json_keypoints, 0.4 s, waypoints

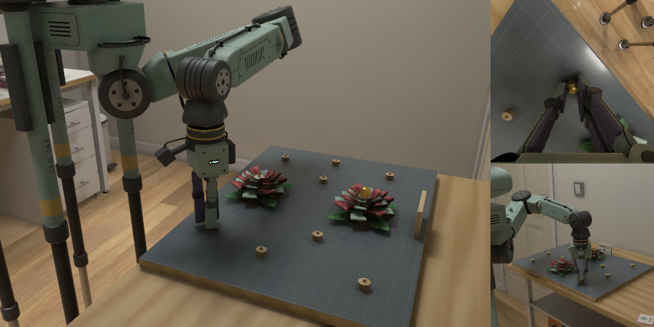R 515 -156 46, 0 0 -100, -71 70 0, 16. Base. Camera 874 -784 449, -38 84 -39, 91 41 0
{"arm": {"points": [515.9, -155.8, 166.0, 528.3, -168.2, 45.9, 502.5, -142.8, 46.1]}, "base": [0.0, 0.0, 0.000]}

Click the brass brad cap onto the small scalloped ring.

{"arm": {"points": [520.9, -130.1, 220.3, 527.7, -136.8, 100.3, 513.5, -122.8, 100.4]}, "base": [-0.1, 0.0, 0.000]}
